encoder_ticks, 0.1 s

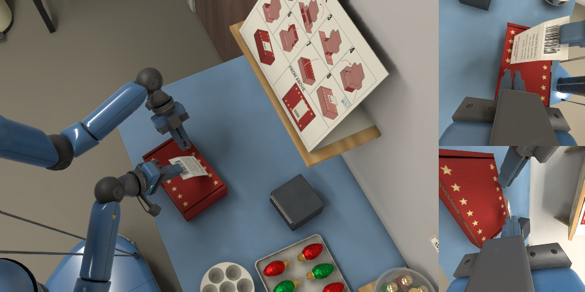R joints -52 -3 110 -39 -67 -43, 465 69 171, 82 10 -57, 56 8 82, 0. L joints 11 13 89 41 -101 -84, 528 154 118, 8 -64 -77, -99 -13 0, 8. Torso joints 740. Base. Camera 349 -486 1479, 18 39 -90, 88 -48 -3
1455,2011,3304,1602,1285,1557,0,2168,2199,3059,2512,894,1090,8,740,0,0,2048

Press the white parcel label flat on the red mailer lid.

1449,2012,3302,1601,1283,1561,0,2166,2199,3058,2511,897,1090,9,740,0,0,2048
